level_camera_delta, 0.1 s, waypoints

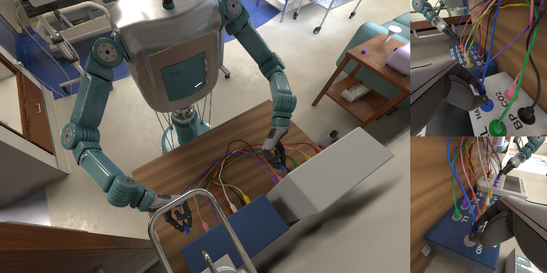R -83 655 58, 41 57 -71, 87 0 50, 2, tips 15 35 124, 16 60 125, 6 45 63. L 254 656 261, 43 58 -69, 85 0 53, 2, tips 15 -36 124, 16 -60 125, 6 -45 63. Base. Camera 1582, -3 86 51, 100 3 0

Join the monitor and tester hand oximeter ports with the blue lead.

R505508492500498500498t502506498i500493498m500500501 L505508491500501500498t501493498i500507498m500500500 B501500500
